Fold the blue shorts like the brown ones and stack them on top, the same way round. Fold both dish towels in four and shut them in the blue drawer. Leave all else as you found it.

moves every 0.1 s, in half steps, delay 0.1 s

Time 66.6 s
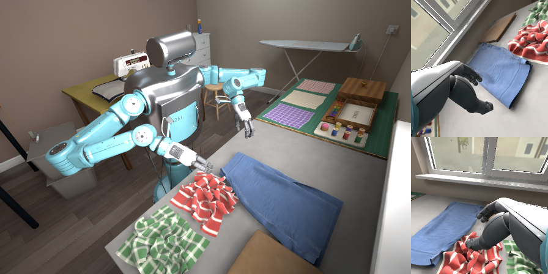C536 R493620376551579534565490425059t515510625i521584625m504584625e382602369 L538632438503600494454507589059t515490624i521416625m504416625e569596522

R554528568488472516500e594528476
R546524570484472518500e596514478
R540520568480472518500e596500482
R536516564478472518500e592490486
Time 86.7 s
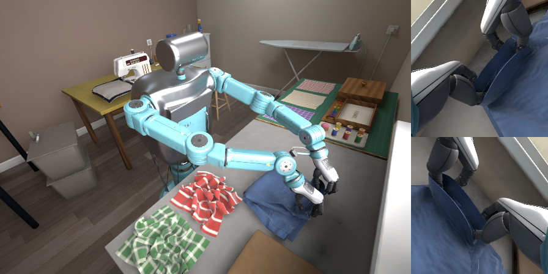C536 R583662352501600498584498445016t514531624i520561625m504562625e491605379 L607662374502600498454502589014t516468624i520439626m504439626e563606460

Rt500492500 L506500496t499510499m500496500
Lt499505500
Rt501502500 Lm500499500e496510498
Rt501514498i500494499m500497499 Lt498500501
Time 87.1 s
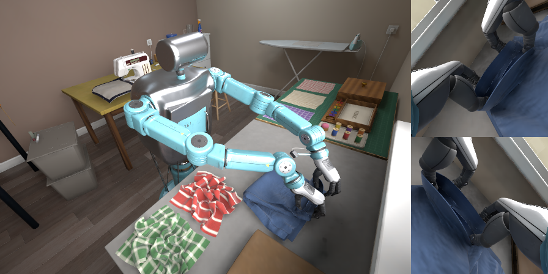C536 R584662351504600496584495445029t514521625i521565625m504565625e490606378 L608662373504600496454505589027t516478623i521435626m504435625e562606460

R504498494498500498500t501516497 L504500496498500498500t499500501i500503500m500501500
R510496482492502494500t501509498i500497499m500499499 L516496486494498494500i500498500m500498500
R518494472488504490500t500498501i500505501m500503501 L524494480488498490500t500496501
R522494468486504486500t499493502i500507501m500505501 L528494478484496488500t500495501
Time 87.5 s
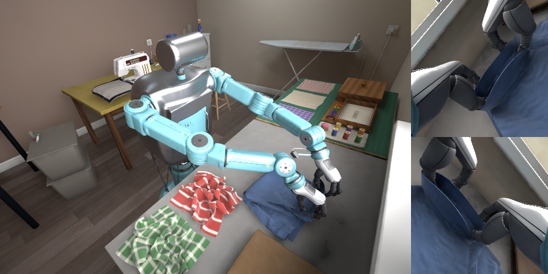C536 R585662350506600494583492445013t516534623i521560624m504563624e491606379 L609661372506600494454508588027t515478624i521436626m504435625e560607458

R522492472484504484500t499493502i500506501 L526494480484496486500t499494500
R518490474484504484500t498495500 L522492480484496484500
R514488478486504486500t498496500i500502500 L520488482484496486500i500499500m500499500
R506484484490502490500 L516482490488498490500
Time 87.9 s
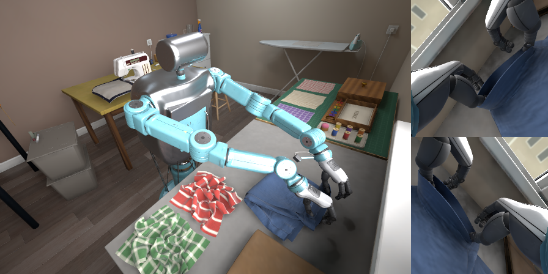C536 R590660343516597483580477444026t516526625i521567625m504567625e493606383 L615660367516597483453523585025t516473625i521433626m504433625e557606454

R496480490492500494500m500501500 L510478496492498494500t498500500i500499500m500499500e526500524
R492474492494500496500i500501500 L508474504m500499500e532496530
R492470494t498499500m500501500 L506470508498500498500t497502500i500499500m500499500e532494532
R492466492498500498500 L508466510498500498500
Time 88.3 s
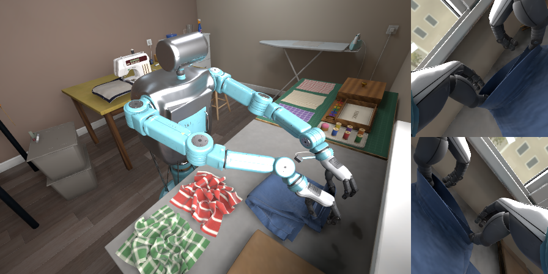C536 R590655341521595477578469445029t516524625i521568625m504568625e490606377 L617655365521595477453530583025t516473625i521432626m504432625e561606458

R492464492498500498500t497499500i500501500m500501500 L510464512498500498500t497503499i500499500m500499500
R492468494498500498500 L508466510498502498500t497502499
R494474496 L508474510498502498500t497502499
R494482496498500500500t496500499 L506482508
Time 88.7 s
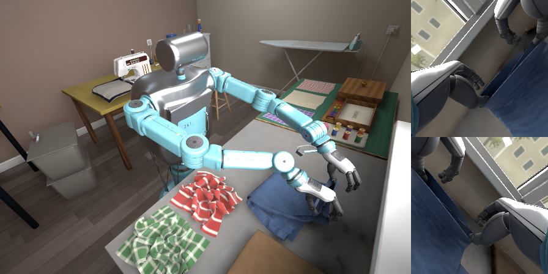C536 R589648340523594476577467445031t516523625i521569625m504569625e487603372 L619648367522594475454533582029t516475624i522431626m504431625e566605463

R496488496t496501499e496488492 L504488506t496501500
hold
Rt496501500
hold
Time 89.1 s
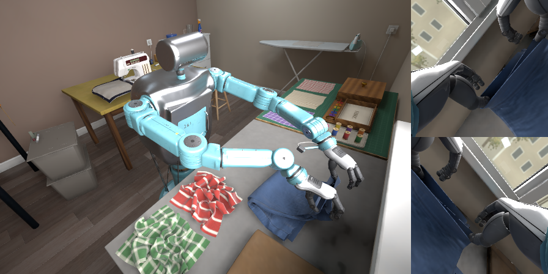C536 R588645339523594475577467446030t516524624i521569625m504569625e486601370 L619645367523594474454534582030t515476624i522431626m504431625e567604465

Rt496500500
L502500502
hold
L500500500500500500500t499499500
Rt502500500
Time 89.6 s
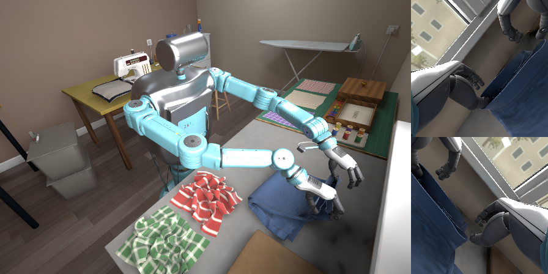C536 R588645339523594475577467446030t512524624i521569625m504569625e485601370 L620645367523594475454533582031t513477624i522431626m504431625e567604465

Rt503500500
Lt502500500
Lt502500500
hold
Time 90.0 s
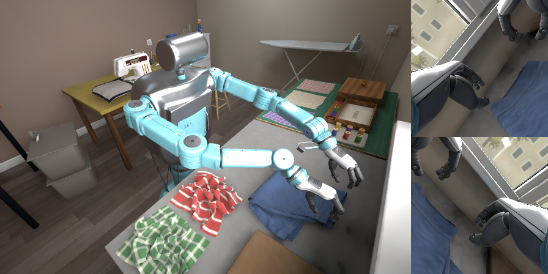C536 R588645339523594475577467446030t515525624i521569625m504569625e485601370 L620645367523594475454533582030t514476624i522431626m504431625e567604465

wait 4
R494496504t501499500i500501500m500501500 L496496506t500501500i500499500m500499500
R486490510502500502500t501497500i500502500m500502500 L492490514502500502500t500502500i500497500m500498500
R474482518504502502500 L484482526504500502500
R462474526504502504500t500497500i500503500m500503500 L476474538504502504500t500502500m500498500
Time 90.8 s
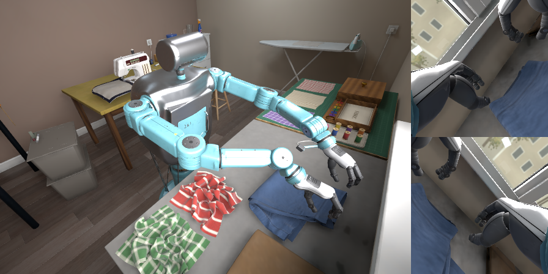C536 R587645340522594475577467446031t515524624i521570625m504570625e484601368 L619644369522594475454533582031t515476624i522430626m504430625e569604468

R448466534506502506500t500497500i500504500m500504500 L464468552506502506500t501504500i500497500m500496500
R438464542508502506500e452476456 L456466562508502508500t501502500i500498500m500498500e538484572
R430468548510502508500t500495500i500505500m500505500e452476460 L450466566508502508500t500506500i500495500m500495500e532480570
R426474552510502508500t500497500i500502500m500502500e456480466 L448472566510504508500t500502500i500498500m500498500
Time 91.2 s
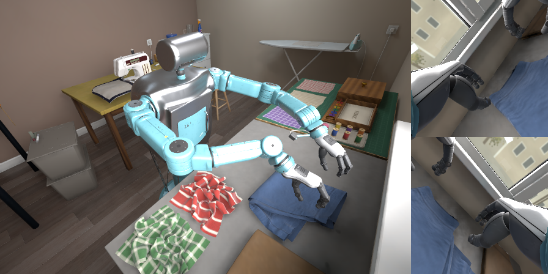C536 R576638347519596479577472443039t515520624i521574625m504574625e475597360 L612638379519596479454528584038t515480624i522427626m504426625e577602481

R428482554510502508500t500494500i500505500m500505500e460486472 L444482564510504508500t500506500i500494500m500494500
R428492554508502508500t500498500i500502500m500502500e462492476 L440492562508502508500t500501500i500499500m500499500
R426498554508502508500t500494500i500506500m500506500e464496480 L438498560508500508500t500507500i500494500m500494500
R426500554510502508500t500498500i500502500m500502500e466498482 L436500560508500510500t500502500i499499500m500499500
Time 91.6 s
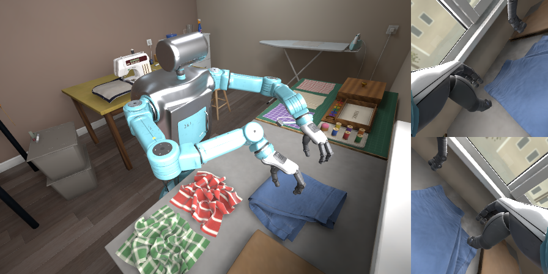C536 R561634358514598484578479441048t515515624i521578625m504579625e466594353 L600634393514598484454521586047t515484624i522422626m504422626e581600495

R428502554510500506500t500494500i500506500m500506500e468500484 L434502558508502510500t500507500i499493500m500493500
R430506554508500506500t500498500i500501500m500501500e472502486 L438504556506502510500t500501500i500499500m500499500
R440506548508500506500t500495500i500505500m500505500e478502490 L446504548506500508500t500506500i500494500m500494500
R452506540t500498500i500501500m500501500 L454506540506500506500t500502500i500498500m500498500
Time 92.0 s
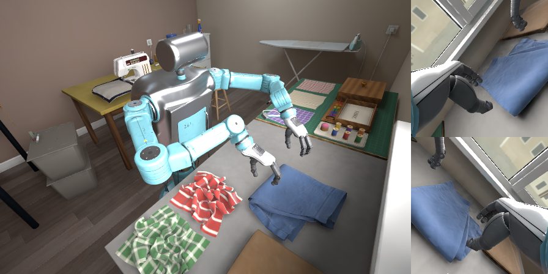C536 R545634370511599490578485439057t515511624i521583625m504583625e459594349 L586634406508599488453514587056t515489624i521417626m504417626e583600505

R468504526504500504500t500496500i500504500m500504500 L468504526t500504500i500496500m500496500
R480504516m500502500 L482504516502500504500
R490502508502500502500 L492502506
hold
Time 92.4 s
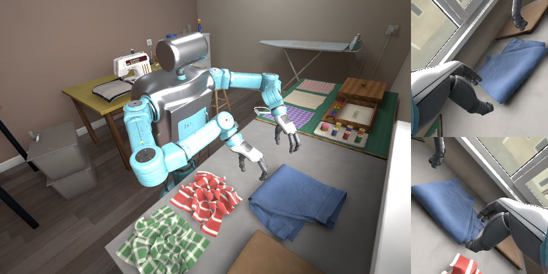C536 R537635376509599493578489439064t515508624i521586625m504586625e456595348 L579635412505599491453511588063t515492624i521414626m504414626e583600509

hold
hold
R504504498i500499500 L498504496
R506512498t500502500 L496510492500498498500t500499500i500501500m500501500
R510522498500502500500i500498500m500499500 L494522486498496498500t501496500i500500499
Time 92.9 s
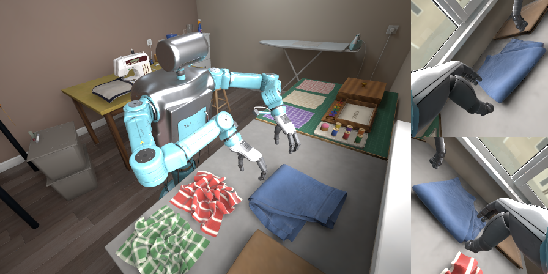C536 R537635376508599493578489439065t515507624i521587625m504587625e456595348 L578635412505599491453510588064t515493624i521414626m504414626e583600508

R514532496t500503500i500497500m500497500 L492532480498494498500t501489500i500504500m500504500
R516542494498504498500t500505500i500497500m500498500 L490542478498492500500t500498500i500502500m500503500
R516548494498504496500t501514499i499491499m500495499 L490548478498490498500t500492500i500506500m500504499
R512552496498504496500t500501500i500499500m500499500e508524508 L492552482496488498500t501484498i500512499m500507499
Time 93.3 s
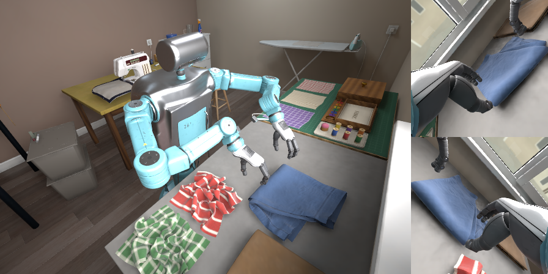C536 R540642375509599493577489437060t515510624i521584625m504585625e458599350 L577642408506599490449512585055t515486624i521416626m504416626e582604504

R510552496498504498500t501512499i500491499m500494499 L496554488496490498500t500499500i500501500m500501500
R506554496t500495501i500502501m500499501 L500554494498494498500t500506500i500498500
R504554498m500499500 L500554496e494520498
R500548498 L500548498m500499500
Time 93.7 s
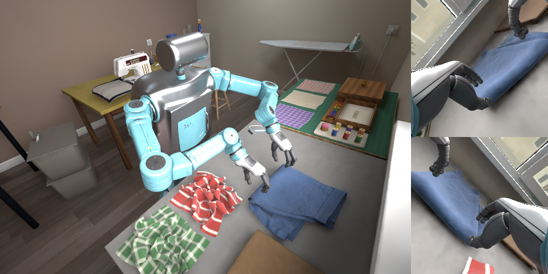C536 R542653375510599491575487436045t516519624i521577625m504580625e459605351 L576653405508599489444514581047t516482624i521421625m504419625e580611501

R500540500 L502540500
R500530500 L502530500
R502520500 L502518498
hold
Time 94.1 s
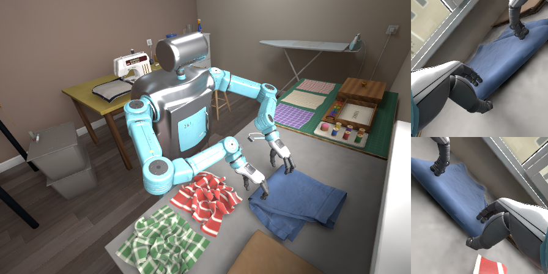C536 R542662374510599491575487436054t515512625i521581626m504581625e459609352 L576662405509599489444514581054t515488624i521419625m504418625e579614501

hold
L500502502
hold
R500500500 L500502500
R500502500
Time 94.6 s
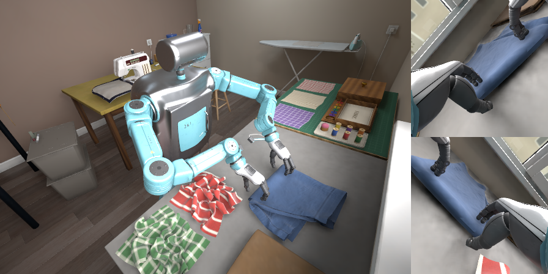C536 R542663374510599491575487436054t515512625i521581626m504581625e459610352 L576663405509599488444514581054t515488624i521419625m504418625e579615502

R500506500 L500504500
R500508498 L500506500
R500508498
R502506498
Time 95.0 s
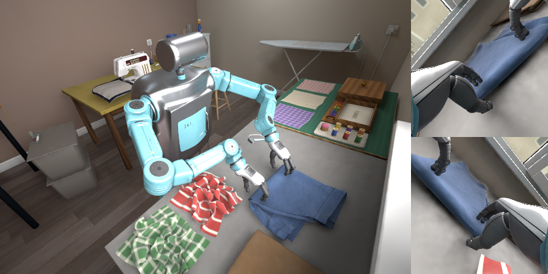C536 R542664374510599491575487436054t515512625i521581626m504581625e459611353 L576663405509599488444515581054t515488624i521419625m504418625e579615501

R502506500 L500506500m501501500
R502508500
R500508500i500500499 L500506500
R500508500500502500500m500501500 Lm500501501
hold
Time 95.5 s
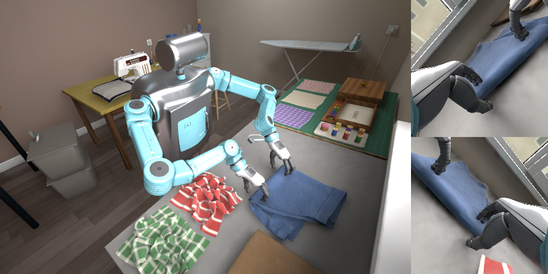C536 R543665374510599491575487436054t515512625i521581626m504581625e459611353 L576663405509599488444515581054t515488624i521419625m505418625e579615501

R500508500500500500500i500501500m500501501 L500506500
Rt500500499m500501501
hold
hold
Rt501500500 Lm499501500
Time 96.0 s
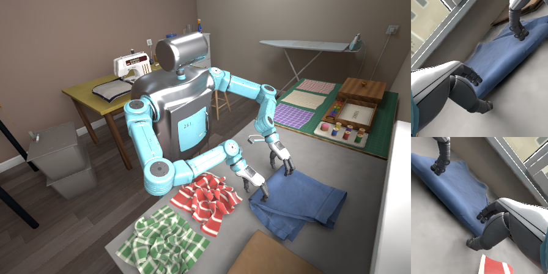C536 R543665374510599491575487435055t515512624i521582625m504581626e459611353 L576664405509599488444515581055t515488624i521418625m505418626e579616501

Rt501503501i500498501m500499500 L500504498500500500500t500497500i500502500m499502499
R502506498t501512500i500493500m500496499 L502506498496500500500t500488499i500508500m500505499
R504506496498500498500t502523497i500486498m500492498 L502506498494500498500t500496500i500505500
Rt503536491i499477495m500488497 L502506498494500496500t500489499i500508500m500505500
R502506498496500498500t502530491i499479495m500487498 L502506496494500496500t500501501i500502500m500501501
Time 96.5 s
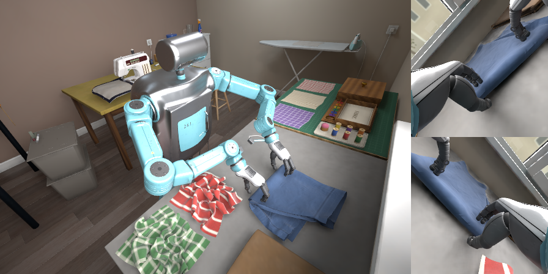C536 R543665374511599491575486435041t516521624i521576625m504578625e459611353 L577664404510598485444518581044t515481624i521423625m504422625e578616502

R502504498496500498500t499487503i500505502m500500502 L502504498494500496500t500497500i500503500m500501500
R502506498498500498500t498484505i501506502 L504504498496500498500t501487497i500511498m500505499
R502506496498500498500t499490504i501501502m500503502 L504504496496500498500t500499500i500503500m500504500
R504506494498500496500i500498500 L504504496496500498500t500492499i500507499m500503500
